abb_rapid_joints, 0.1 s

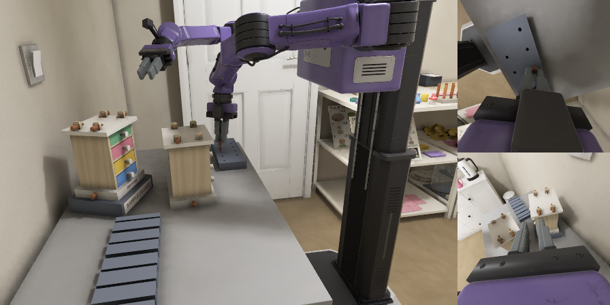R joints 84 44 95 89 114 41 -53, 624 -40 312, 33 83 -44, 93 -38 -2, 21. L joints 88 -10 67 79 61 90 -55, 407 -110 72, 8 14 -99, 87 -49 1, 11. Torso joints 791. Base. Camera 520 936 428, -12 -92 -36, -99 14 -3
T_ROB_R: MoveAbsJ [84.0,44.2,94.7,89.2,113.6,40.8,-53.0], vmax, fine, tool0;
T_ROB_R: g_MoveTo 21.1;
T_ROB_L: MoveAbsJ [88.0,-9.8,67.0,78.6,60.9,89.7,-55.5], vmax, fine, tool0;
T_ROB_L: g_MoveTo 11.2;
Set_torso [791.1];
Set_base [0.0,0.0,0.0];

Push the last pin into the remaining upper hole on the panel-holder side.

T_ROB_R: MoveAbsJ [84.5,44.0,94.2,89.1,113.8,40.7,-52.9], vmax, fine, tool0;
T_ROB_L: MoveAbsJ [91.5,3.0,71.9,91.0,61.9,87.5,-53.7], vmax, fine, tool0;
T_ROB_L: g_MoveTo 8.7;
Set_torso [789.9];
